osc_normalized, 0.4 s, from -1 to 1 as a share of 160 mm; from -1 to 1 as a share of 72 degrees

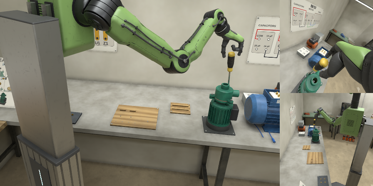R 651 -444 400, 19 -2 -98, 62 -77 14, 37, tips 15 10 125, 15 82 126, 6 44 73, -10 40 65. Base. Camera -530 -760 767, 72 52 -46, 60 -80 2

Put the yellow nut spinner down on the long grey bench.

[0.026, 0.004, -0.090, 0.004, -0.001, 0.004, 0.26, 0.000, 0.023, 0.000, 0.000, -0.016, 0.000, 0.000, 0.005, 0.000, 0.000, 0.000, -0.005, 0.000, 0.000, 0.000]
